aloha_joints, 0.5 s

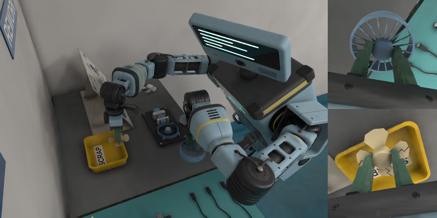R joints 130 11 -88 57 -86 95 -123, 647 -84 914, 2 2 -100, 19 98 3, 28. L joints 131 29 -81 121 103 -98 115, 391 82 928, 0 1 -100, -35 93 1, 31. Torso joints 309. Base. Camera 725 701 1648, -26 -74 -62, -94 34 0
[2.295, 0.502, -1.411, 2.114, 1.799, -1.704, 2.000, 0.28, 2.275, 0.199, -1.532, 1.001, -1.506, 1.656, -2.142, 0.25, 0.309, 0.000, 0.000, 0.000]

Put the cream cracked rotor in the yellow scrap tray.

[2.294, 0.502, -1.411, 2.115, 1.799, -1.704, 2.000, 0.00, 2.243, 0.056, -1.547, 0.685, -1.570, 1.548, -2.268, 0.00, 0.309, 0.000, 0.000, 0.000]
